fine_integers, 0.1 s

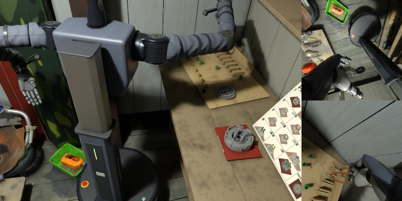R 671 -480 1043, 4 -36 -93, 93 35 -9, 0, tips 15 39 124, 17 52 126, 7 45 62, -10 43 56, -22 42 51. L 11 376 912, -63 -77 -9, -1 -11 99, 96, tips 15 12 123, 21 -106 124, 4 -106 125, -13 -107 122, -28 -104 102. Base. Camera -802 -437 1798, 70 19 -69, 25 -97 -1
67146,-47991,104308,16144,23770,-4045,0,1477,3874,12401,1651,5179,12554,673,4491,6237,-985,4312,5579,-2161,4157,5078,1115,37601,91201,16105,-5165,-5581,9600,1507,1202,12308,2107,-10567,12423,399,-10621,12530,-1252,-10690,12154,-2813,-10438,10222,0,0,0

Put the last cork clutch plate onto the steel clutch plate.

62159,-49038,103182,16573,24322,-5461,0,1606,5192,11960,1855,3923,12056,671,4493,6270,-1001,4253,5602,-2123,4157,5078,1141,37632,91180,16099,-5166,-5580,9600,1507,1202,12308,2107,-10568,12423,399,-10621,12530,-1252,-10690,12154,-2813,-10438,10222,7,-2,2
